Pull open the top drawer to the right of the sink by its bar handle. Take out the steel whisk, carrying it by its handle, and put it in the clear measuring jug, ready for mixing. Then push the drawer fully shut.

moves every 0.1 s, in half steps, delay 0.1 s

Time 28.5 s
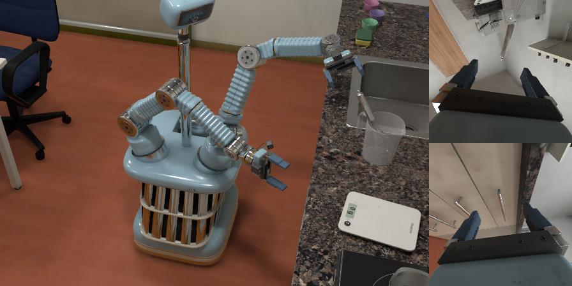C541 R564832592573499431500400500094e461800673 L613754630504493400590457507094e539784715

hold
hold
hold
hold
hold
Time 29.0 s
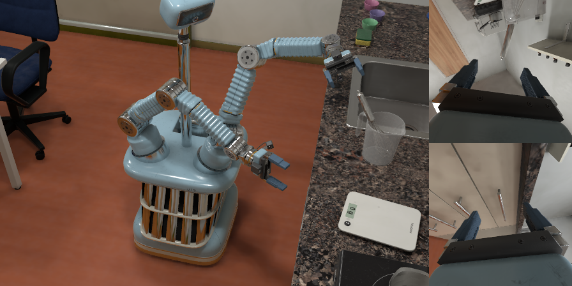C541 R565832592573499431500400500094e461800673 L613754630504493400590457507094e539784715

hold
hold
hold
hold
hold
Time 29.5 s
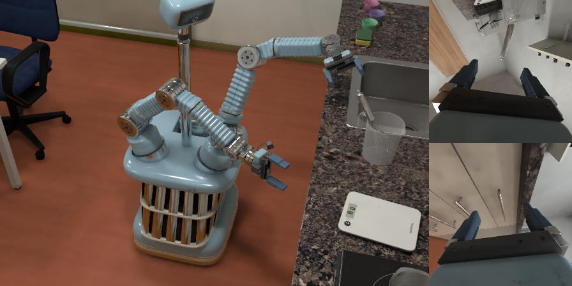C541 R565832592573499431500400500094e461800673 L613754630504493400590457507094e539784715

done
